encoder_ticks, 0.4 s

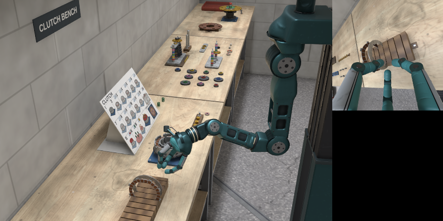R joints -7 -8 121 35 -39 146, 495 123 984, 56 29 -78, -68 -38 -63, 23, tips 0 -19 153, 18 10 152, -17 10 153. Torso joints 760. Base. Camera 304 1362 1905, 13 -87 -47, -99 -13 -2
1971,1952,3421,2445,1600,3714,23,0,-19,153,18,10,152,-17,10,153,760,0,0,2048

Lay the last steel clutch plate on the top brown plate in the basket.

1836,1971,3376,2318,1720,3828,22,0,-19,153,17,10,152,-17,10,153,760,0,0,2048
